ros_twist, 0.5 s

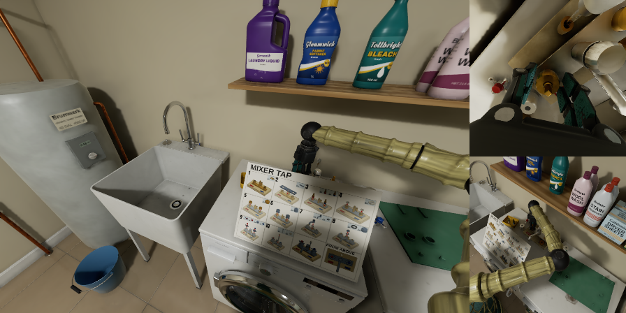R 750 -411 937, 0 0 -100, -99 -11 0, 50. Base. Camera 139 -11 1476, 82 -9 -56, -11 -99 0

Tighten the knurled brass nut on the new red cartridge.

twist: {linear: {x: 0.000, y: -0.001, z: 0.001}, angular: {x: 0.00, y: 0.00, z: 1.90}}
gripper: {position: 0.050}
cmd_vel: {linear: {x: 0.000, y: 0.000}, angular: {z: 0.000}}
